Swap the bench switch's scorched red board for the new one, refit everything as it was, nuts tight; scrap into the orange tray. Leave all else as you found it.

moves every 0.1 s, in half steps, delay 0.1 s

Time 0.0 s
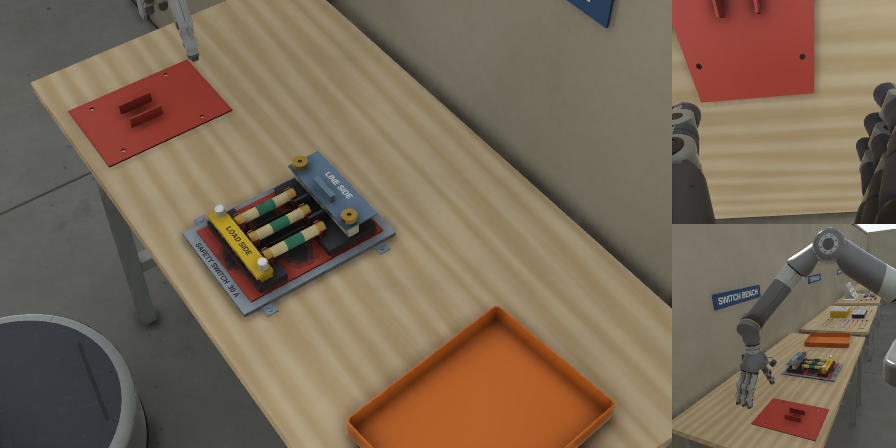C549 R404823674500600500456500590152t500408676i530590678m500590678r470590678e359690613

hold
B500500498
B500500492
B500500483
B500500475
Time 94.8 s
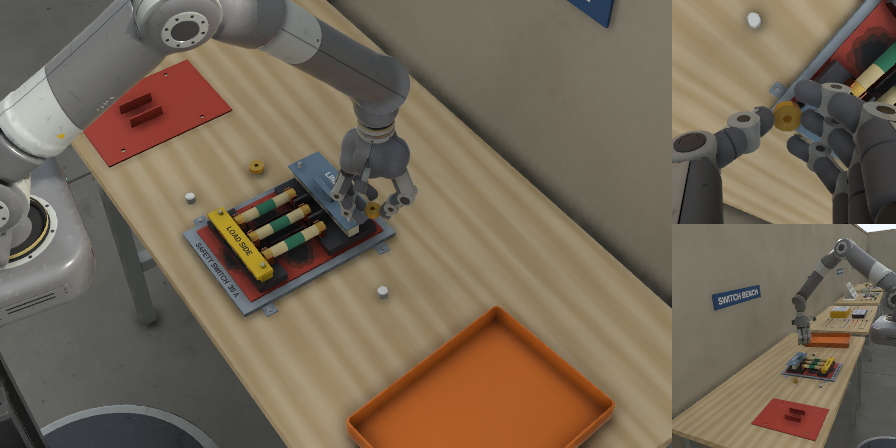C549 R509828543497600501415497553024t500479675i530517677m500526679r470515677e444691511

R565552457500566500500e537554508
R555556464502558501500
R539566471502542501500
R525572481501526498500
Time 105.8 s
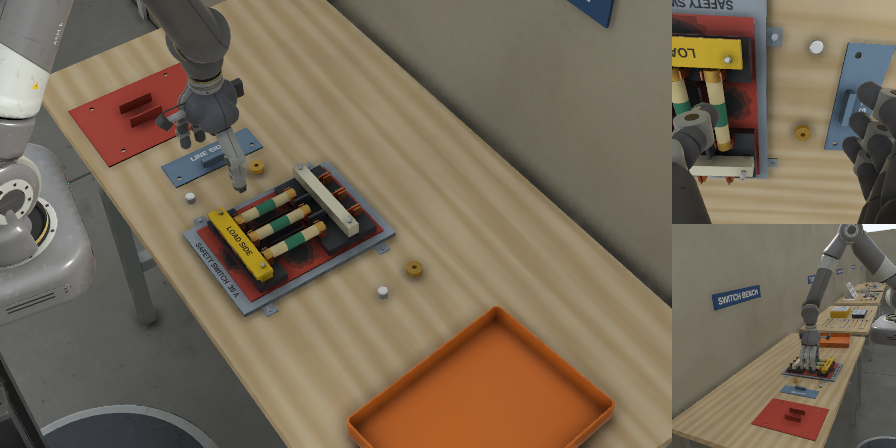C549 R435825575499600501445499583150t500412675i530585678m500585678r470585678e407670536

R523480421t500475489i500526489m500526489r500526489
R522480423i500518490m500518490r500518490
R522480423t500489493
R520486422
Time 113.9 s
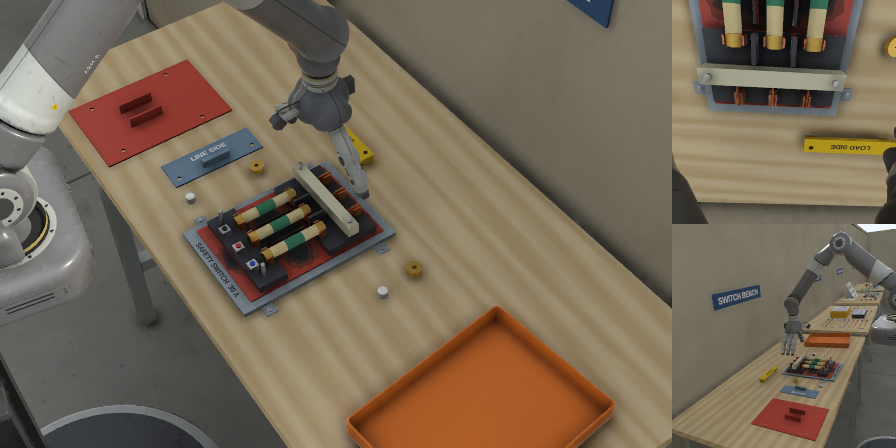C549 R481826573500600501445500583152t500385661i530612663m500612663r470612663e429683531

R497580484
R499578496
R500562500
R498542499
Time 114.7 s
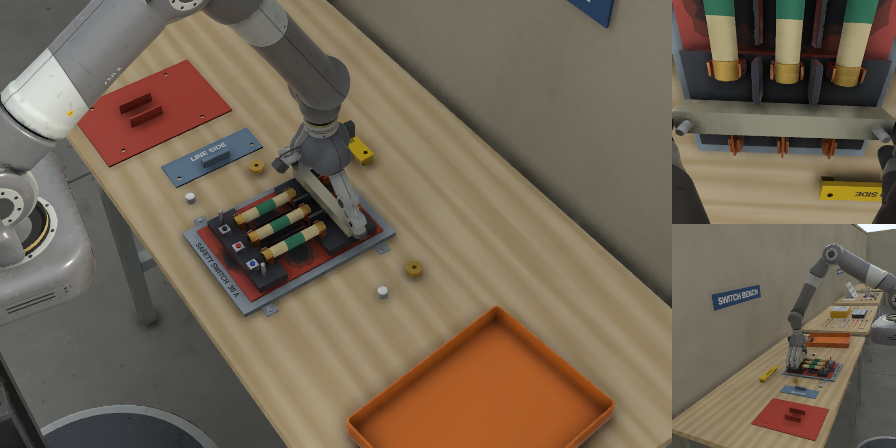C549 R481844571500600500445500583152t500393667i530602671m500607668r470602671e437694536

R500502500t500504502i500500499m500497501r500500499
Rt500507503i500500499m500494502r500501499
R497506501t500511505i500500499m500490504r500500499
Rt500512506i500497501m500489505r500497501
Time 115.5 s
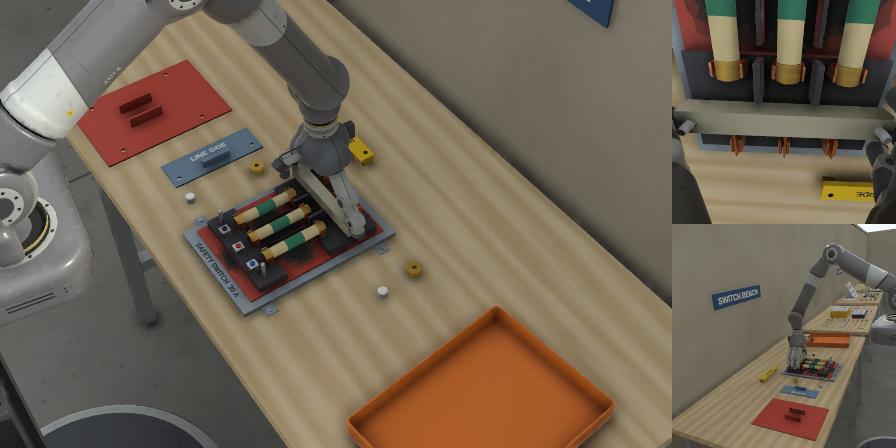C549 R481843571500600500445500583152t500396668i530598672m500608667r470598672e437694536

R500470500
R500464500
R500464500
R500466500
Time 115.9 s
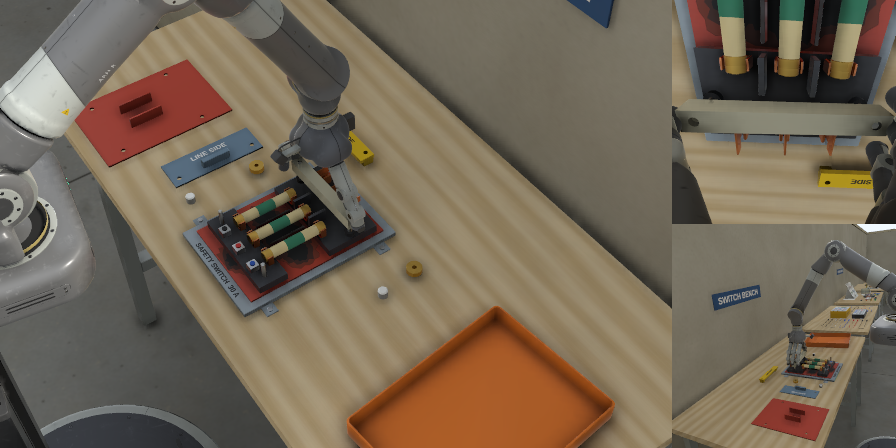C549 R481836571500600500445500583152t500399670i530598672m500599672r470598672e434689533

R499462502t500509505m500497502
R501458504t500508504m500501500
R515456501t500505503i500499501m500501500e482482496
R517472499t500492497i500506498m500505498r500505498e490490499
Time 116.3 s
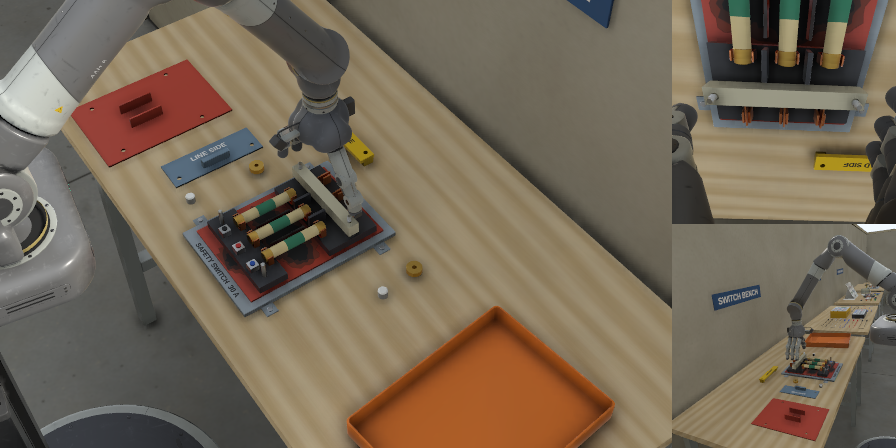C549 R483827571500600500445500583152t500407674i530598672m500598673r470598672e431685531

Rt500496499i500498503m500500501r500497503
Rt500498499i500499501r500500501
Rt500502501i500495503m500497502r500497502
Ri500495503m500496503r500496503
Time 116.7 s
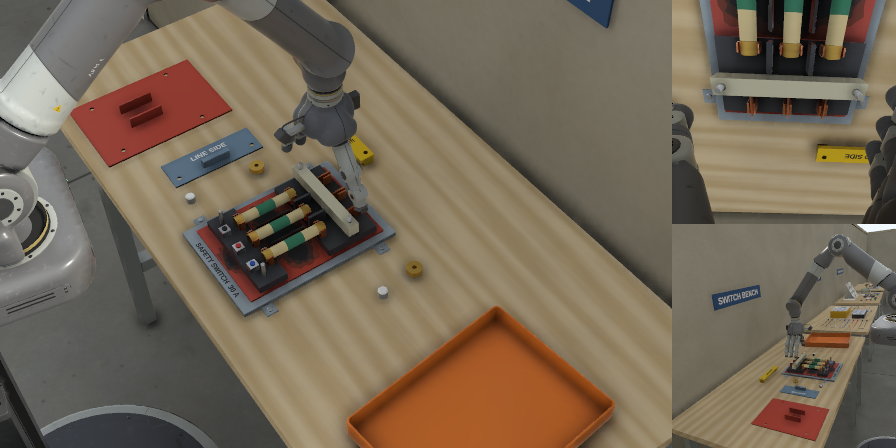C549 R483827572500600500445500583152t500403673i530597674m500598673r470598674e431684531

Rm500496503
R500500500t500499499i500501499m500499500r500500501
Rt500505503i500498501m500498501r500498501
R500494500t500499500i500499501r500498501
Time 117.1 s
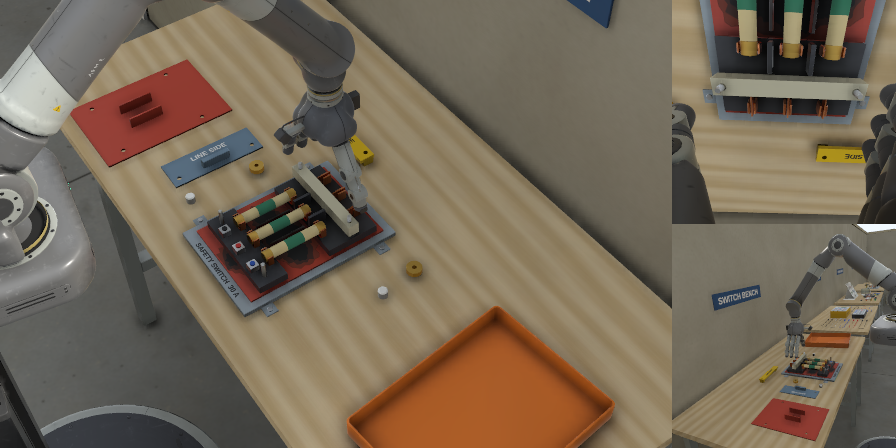C549 R483827572500600500445500583152t500404674i530595675m500596675r470596675e431684531

R500486500t500504502i500496502m500496502r500495502
R496490499t500499499i500500499m500499500r500499500
R492504499t500490493i500510494m500509494r500509494
R489518501t500481487i500518488m500518488r500518488
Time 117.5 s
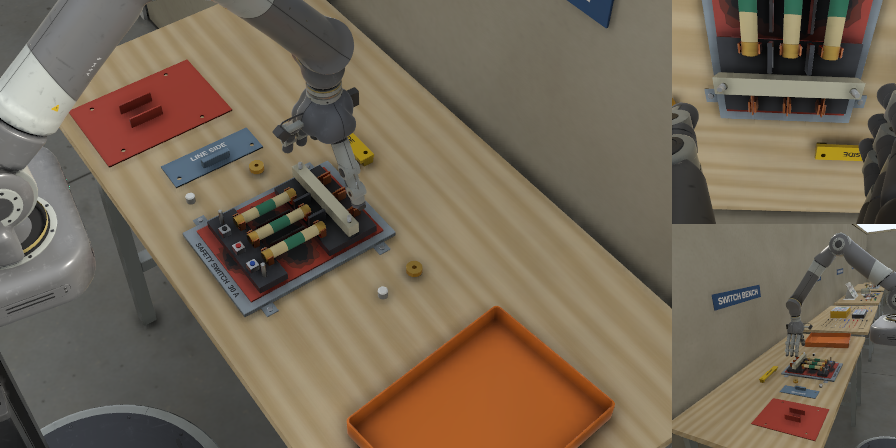C549 R483826571500600500445500583152t500404674i530595675m500595675r470595676e430683531

R489528501t500482487i500518488m500518488r500518487
R492534499r500512491
R494536498
R498536499
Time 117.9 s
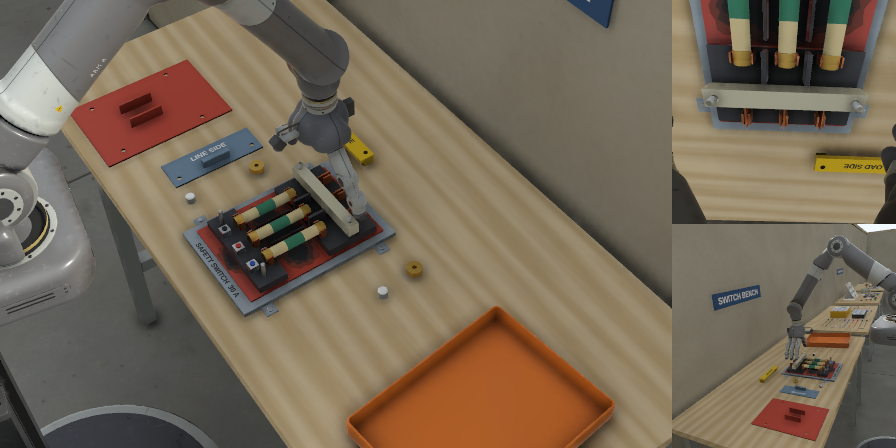C549 R481833571500600500445500583152t500387662i530612663m500612664r470612663e432687533

R500536500t500498499
R500536500
R500534500
R502530501501498498500
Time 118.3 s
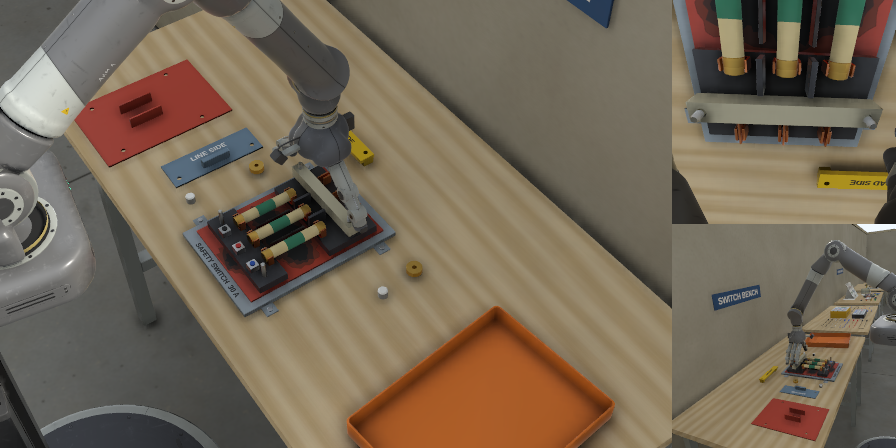C549 R481841571500600500445500583152t500385661i530613663m500613663r470612663e436692535

R500524500t500503503i500498501m500499501r500498502
R500514500t500512509i500490507m500490507r500490508
Rt500514511i500488509m500488509r500488509
R501502498t500515510i500487509m500489508r500486509
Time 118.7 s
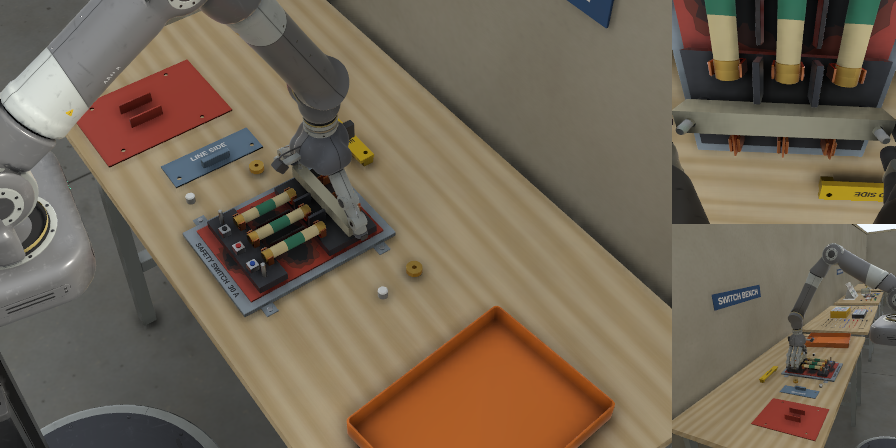C549 R481844572500600500444500583152t500392667i530606668m500607668r470605669e437694536

Rt500502501i500488508m500499500r500492505
R497506501i500495503r500495503
Ri500496502m500498500r500496502
Rt500503502i500501500m500497502r500501500
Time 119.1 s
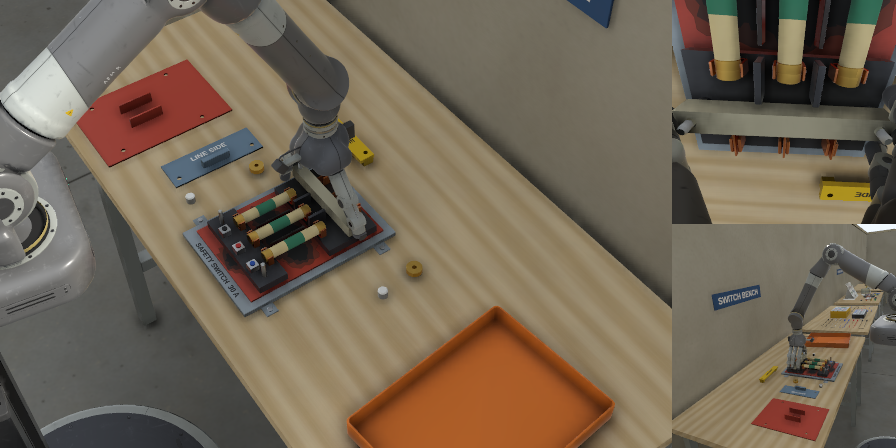C549 R481844571501600500444500583152t500393667i530597675m500608667r470597674e437694536

Rt500508505i500498501m500495503r500499500
Rt500513507i500496502m500493504r500497501
R500494500t500516508i500494502m500492504r500495502
R499484497t500514507i500495502m500491505
R500474500
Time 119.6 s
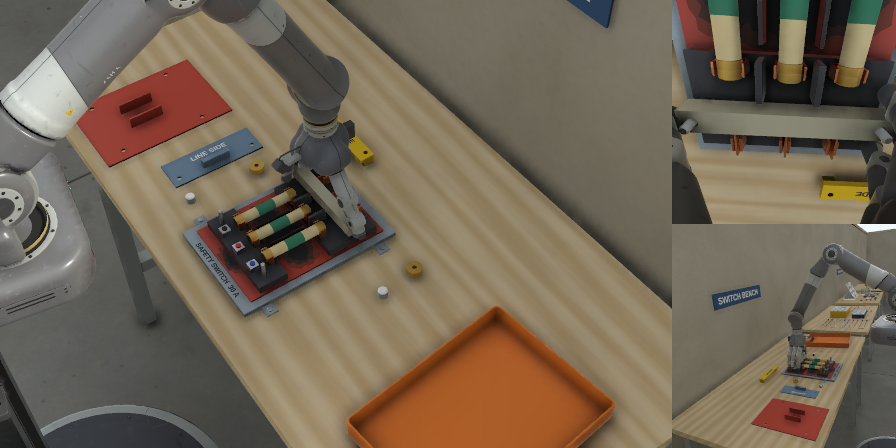C549 R481843571500600500444500583152t500397669i530591677m500609666r470593676e436693535

R499466502t500510505m500489506
R499464504t500512506i500496502m500486507r500496502
R497464503t500513506m500492504
R497462503t500512506i500496502m500496503r500496502
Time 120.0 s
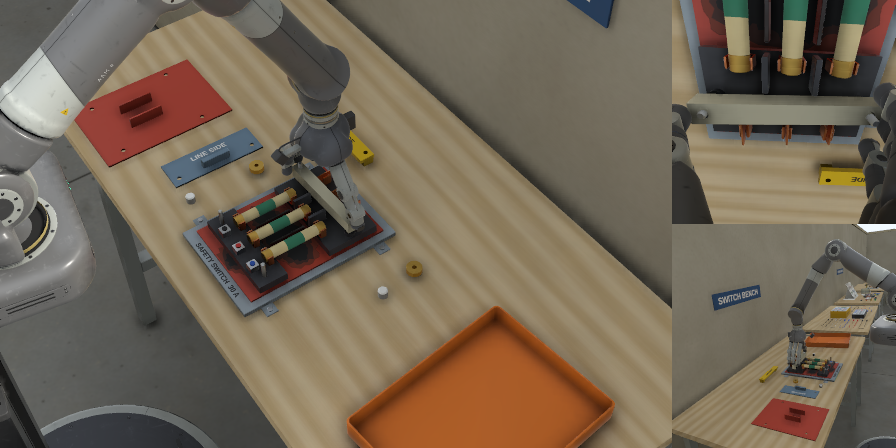C549 R481836571500600500444500583152t500405674i530588678m500597673r470590677e434688533

R499460502t500506503i500500501r500499501
R504468499t500504502m500498502r500498501
R504486499t500493497i500507497m500498502r500505498
Rm500498502
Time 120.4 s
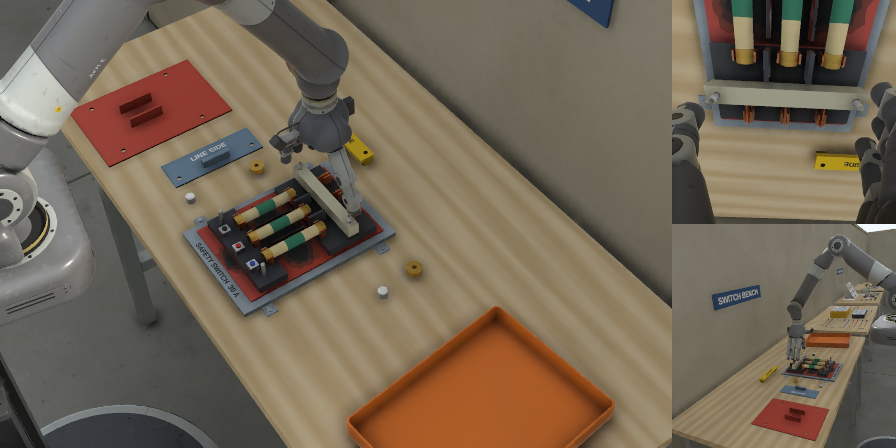C549 R482829571500600500444500583152t500411677i530589679m500595675r470589678e431685531

Rt500493497
hold
hold
R500498500500502500500t500512502i500493502m500493502r500495502
R500500500500506500500t500516502i500489502m500488502r500490502
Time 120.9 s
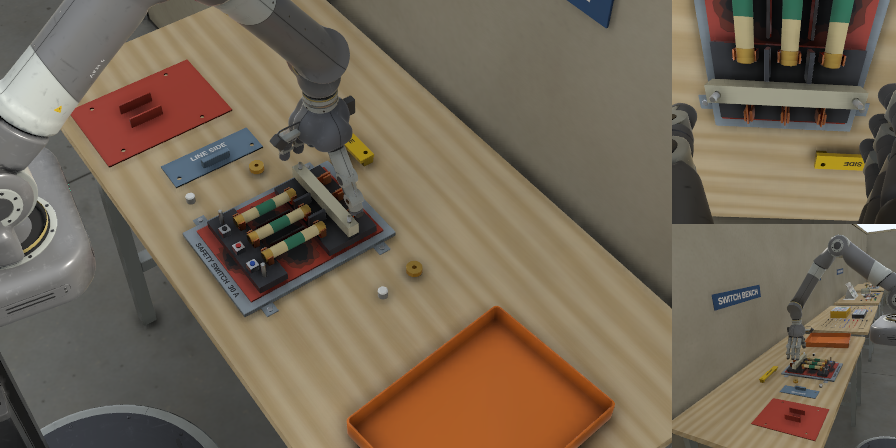C549 R482830571500600500444500583152t500405674i530594676m500594676r470593676e431685531

R500500500500512500500
R500500500500516500500t500509500i500487500m500487500r500487500
R499500502499522502500t500507500i500489500m500488500r500489500
R497500501501528503500i500489500m500489500r500489500
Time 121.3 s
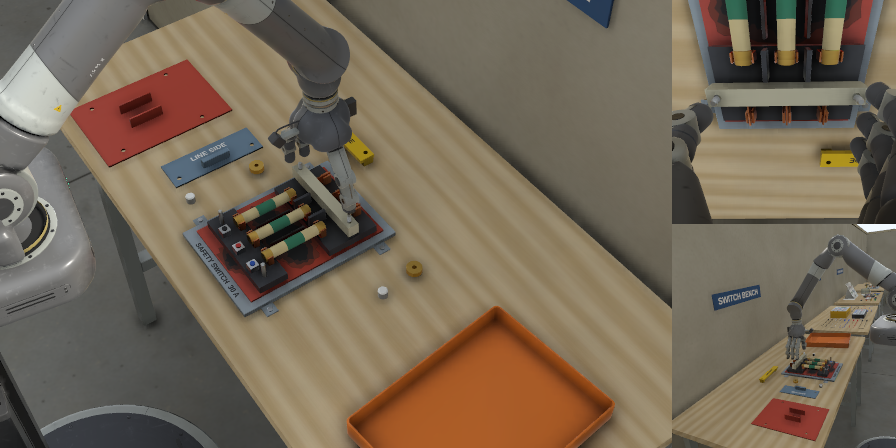C549 R482829571500600500455500590130t500422676i530576678m500576678r470577678e431685533

R497500501501532503500t500504500i500488500m500488500r500488500
R497500501501534503500t500504500i500488500m500488500r500488500
R497500501499536502500t500506500i500489500m500488500r500489500
R499500504499538502500t500508499i500488500m500488500r500488500
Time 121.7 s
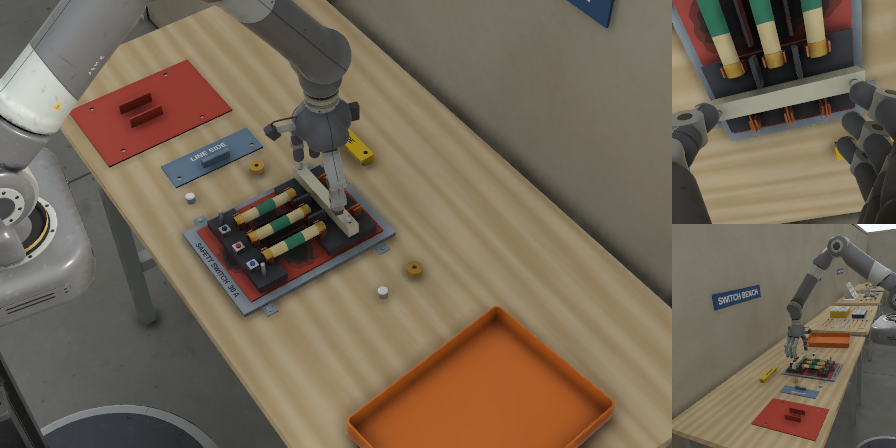C549 R481830572498600501477499597114t500426676i530564678m500563678r470565678e430685534

R499500504501538503500t500509499i500488500m500488500r500488500
R498500499501536503500t500509499i500488500m500488500r500488500
R497500501501536503500t500510500i500488500m500488500r500488500
R497500503502536501500t500510500i500488500m500488500r500488500
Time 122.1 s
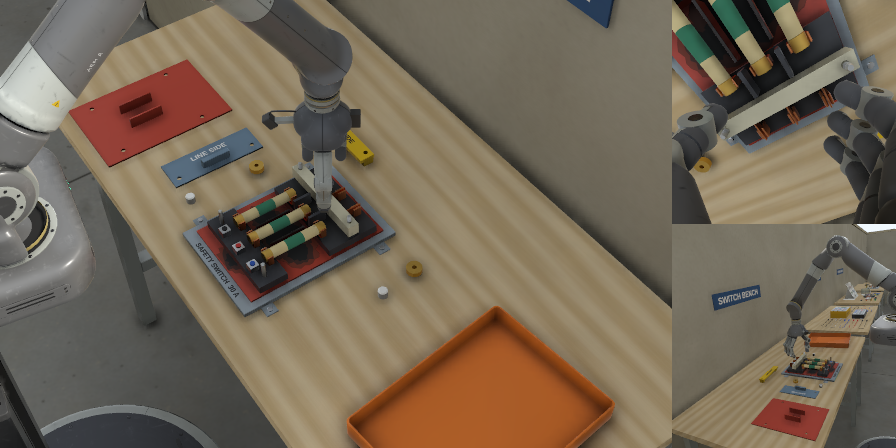C549 R481830572497600502506498600090t500436676i530550678m500549678r470551678e429685536

R497502501502536501500t500511500i500488500m500488500r500488500
R497500501501536503500t500511500i500488500m500488500r500488500
R497500501501538503500t500512500i500488500m500488500r500488500
R497502501502536501500t500512500i500488500m500488500r500488500
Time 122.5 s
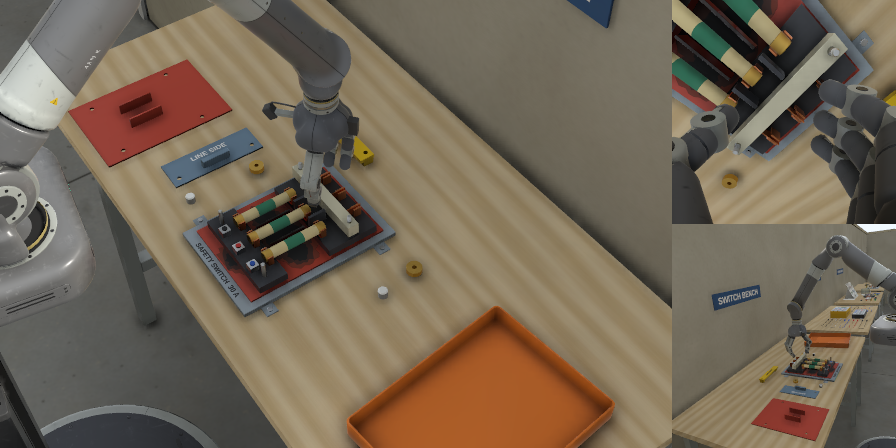C549 R480830573496600504538497593061t500449676i530535678m500534678r470535678e428685538

R497504501502534501500t500512500i500489500m500494500r500488500
R499504502502530501500t500512500i500495500m500495500r500495500
R499508502502526501500t500512500i500496500m500496500r500495500
R498512499502524501500t500512500
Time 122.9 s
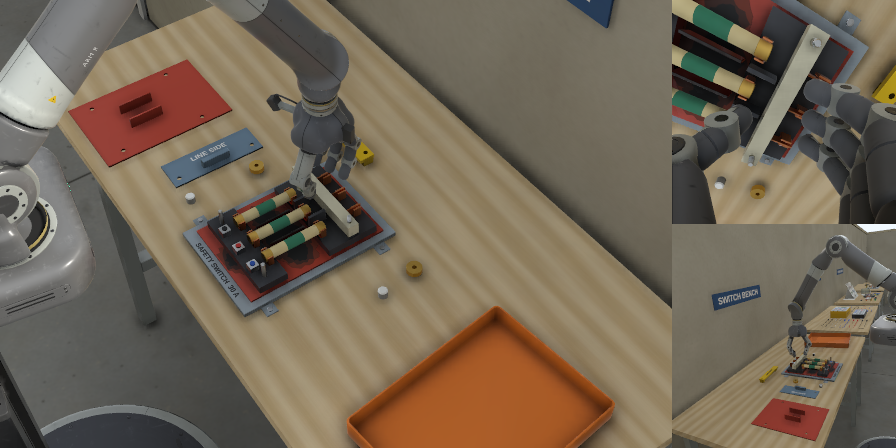C549 R480831573497600506557497582043t500461676i530526678m500527678r470526678e427685539

R498514499502522501500t500512500
R499512502502522501500t500503499i500497499m500497499r500497499
R497512501502522501500t500503500i500499500m500499500r500500499
R497514501502520501500t500503499i500498499m500498499r500499499
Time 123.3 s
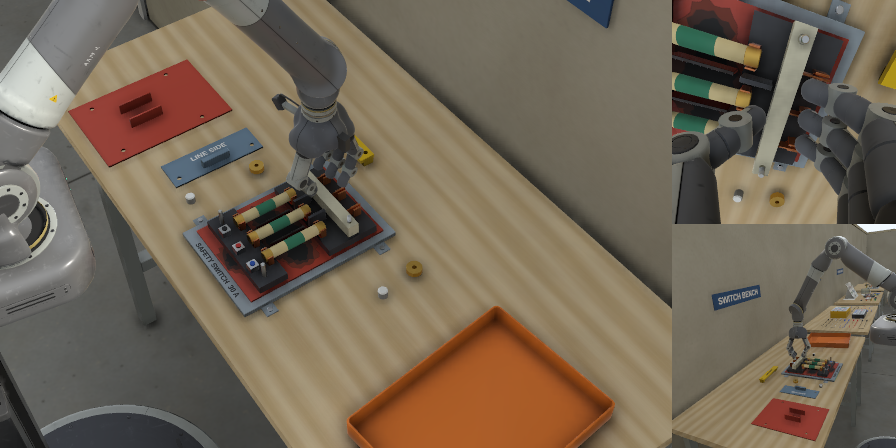C549 R480834573498600508570496571029t500471676i530523678m500523678r470523678e427687540

R498512499501518498500t500508498i500497499m500497499r500497499
R500510500501516498500t500501500i500499500m500500501r500501501
R499506502500512500500t500504499i500498500m500498500r500498500
R500504500500508500500t500499501i500502501m500502501r500502501
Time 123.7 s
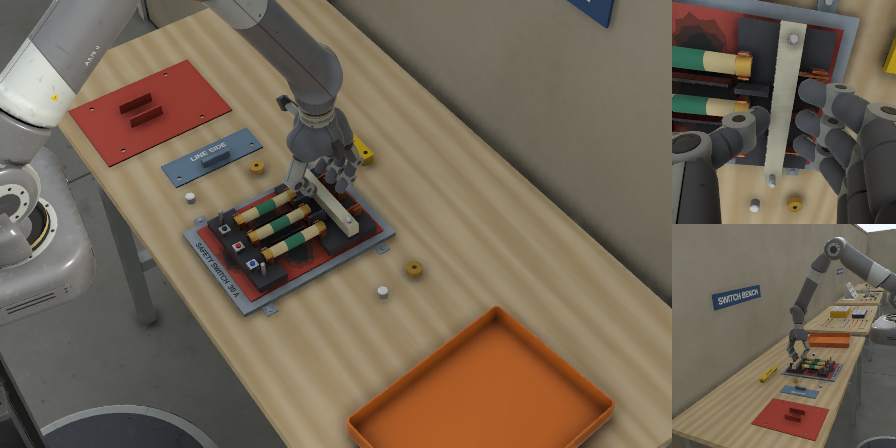C549 R479836574499600509580495560024t500475675i530521678m500522678r470522678e427688542

hold
hold
hold
R498504499503500499500i500501500
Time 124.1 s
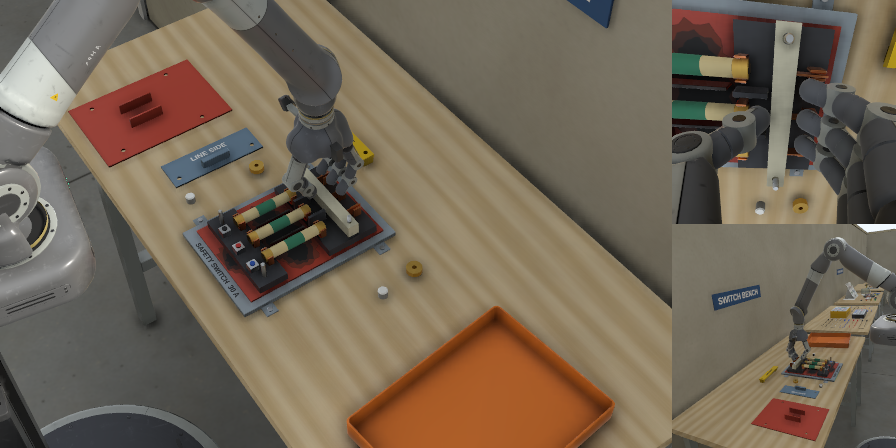C549 R479837574500600509581495559025t500474675i530523678m500523678r470523678e427688542

R498512499503500497500
R499514497503498497500
R498514499
R500514500503500499500
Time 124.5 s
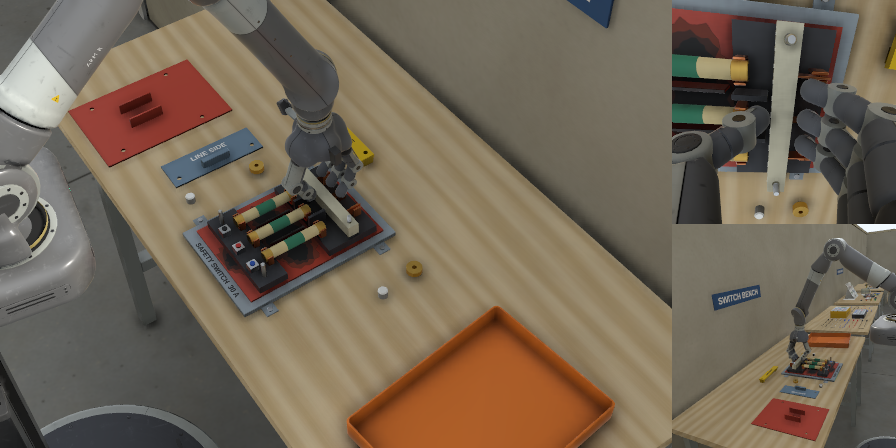C549 R479839573501599511580493559025t500474676i530523678m500523678r470523678e429689541

R500512500
hold
hold
hold
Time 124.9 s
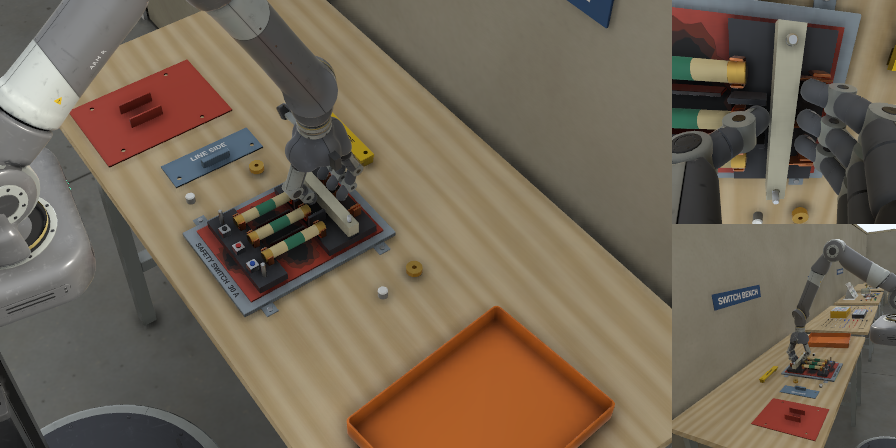C549 R479841574502599512580492559025t500474676i530524678m500523678r470523678e430689541

Rt500503500i500496500m500495500r500496500
Rt500510500i500490500r500495500
Ri500490500m500494500r500495500
Rt500499500i500494500m500498500r500495500
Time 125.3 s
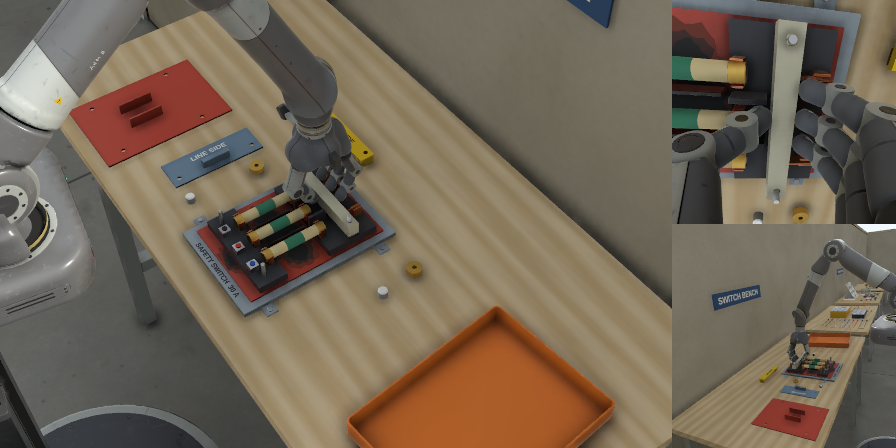C549 R479840574502599512580491559019t500478676i530521679m500520679r470519678e430689540

Ri500500499m500499499r500495500
Rt500507497i500495498m500496498r500498499
Rt500518494i500492497m500492497r500495498
Rt500526490i500487496m500489496r500492496
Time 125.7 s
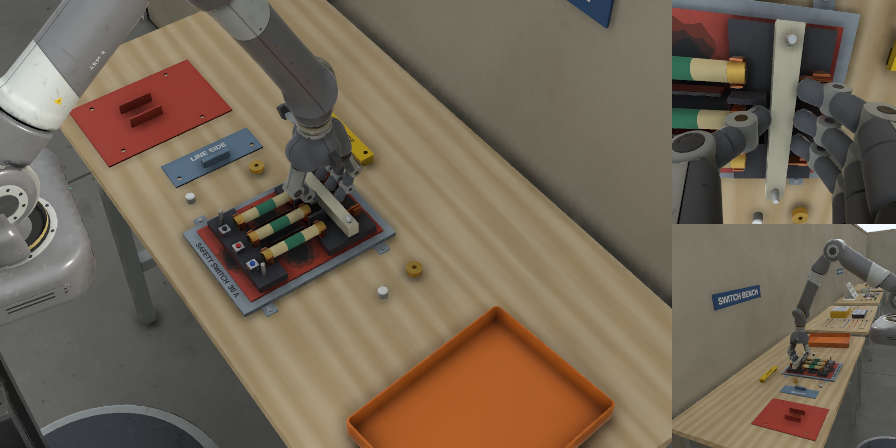C549 R479841574502599512580491559018t500478676i530520678m500519678r470517678e430689540

Rt500525490i500486496m500487496r500489496
hold
Ri500485495r500489495
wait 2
R500496500496500501500
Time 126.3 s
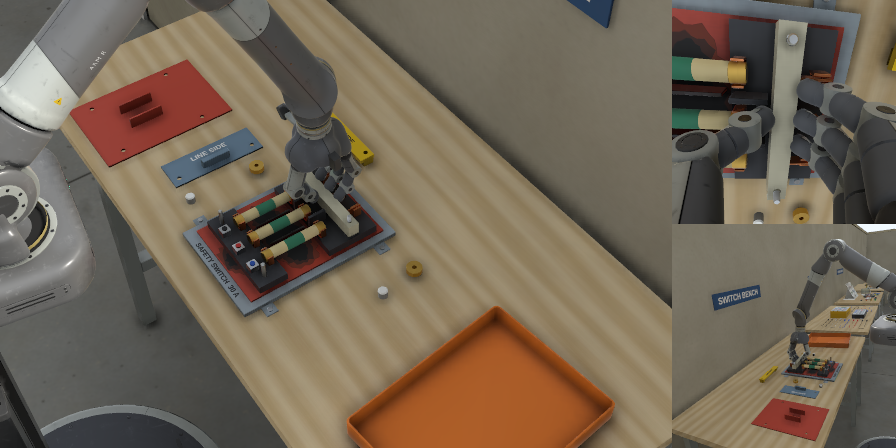C549 R479841574502599512581491559016t500479676i530520678m500519678r470517678e430689540

R500486500494500500500e477496524
R500476500492498499500e473492525
R500470500492498499500
R501468498493500502500
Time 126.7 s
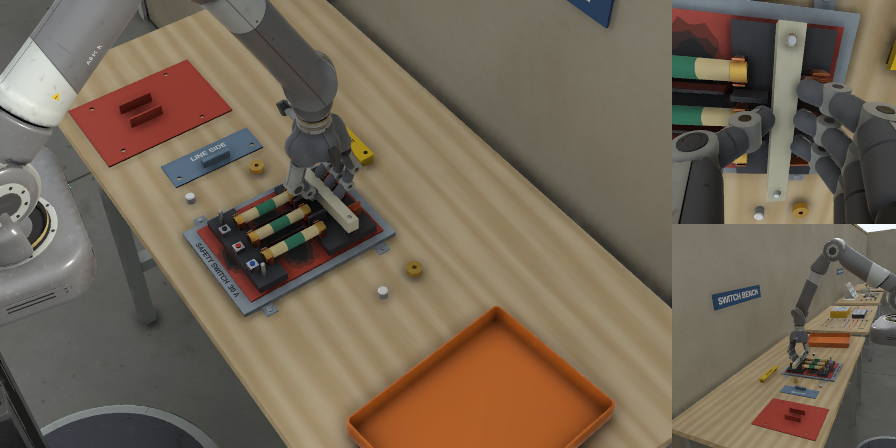C549 R479837574501600508580494559016t500479676i530520678m500519678r470517677e425688544

R501470498493500502500
R501470498493500502500
R501470498493500502500
R501474496493500502500
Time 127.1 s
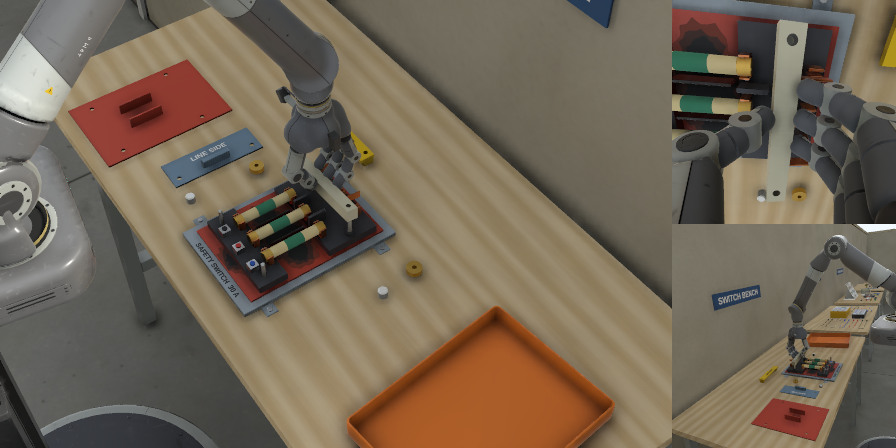C549 R479831574500600504581498559016t500479676i530520678m500519678r470517677e421685546

R501480496494498500500
R501486496
R500494500
R499498502499500502500
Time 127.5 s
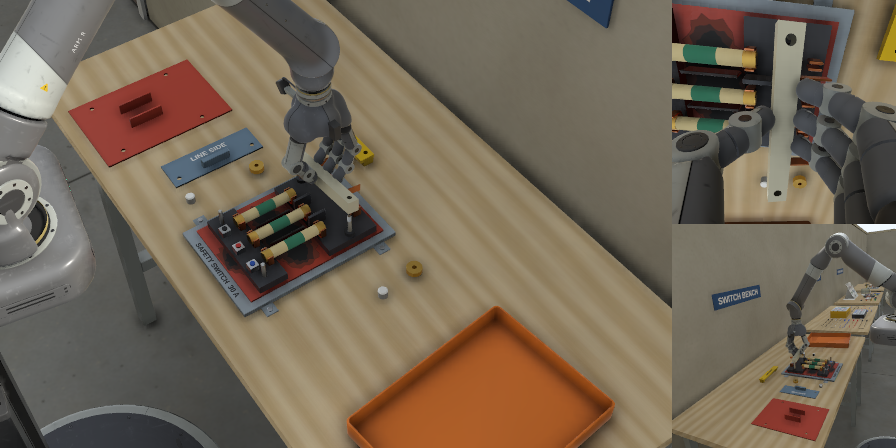C549 R479827573500600500580500559016t500479676i530519678m500519678r470518677e419684546

hold
R500500500
hold
hold
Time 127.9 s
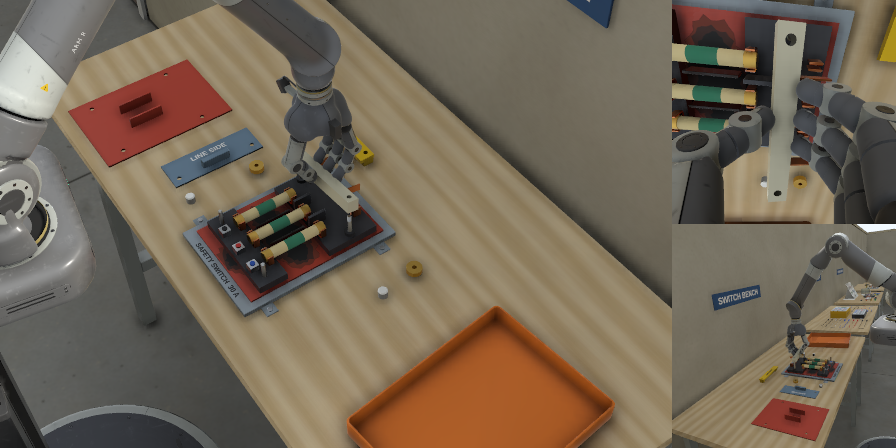C549 R479827574500600500580500559016t500479676i530519678m500519678r470518677e419685547

R500488500
R502474501
R508458501
R519452500503500499500
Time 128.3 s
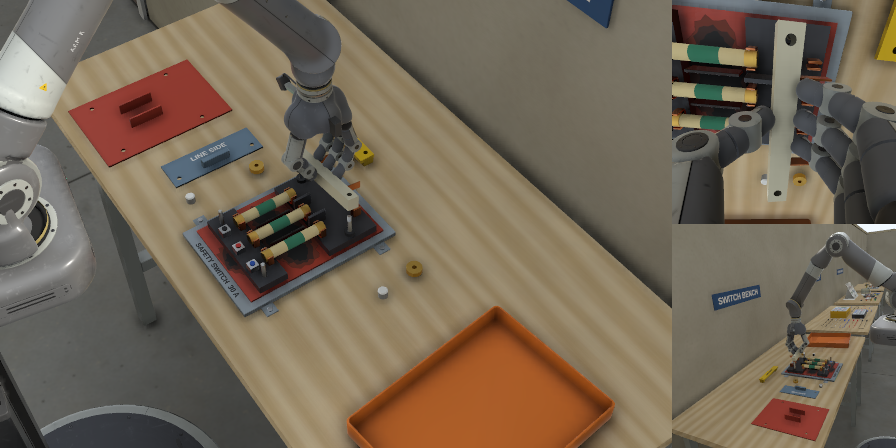C549 R480822574500600500580500559016t500479676i530519678m500519678r470518677e417682545

R537468502505500497500
R554492502507500498500
R573518504507500498500
R583538505510500497500
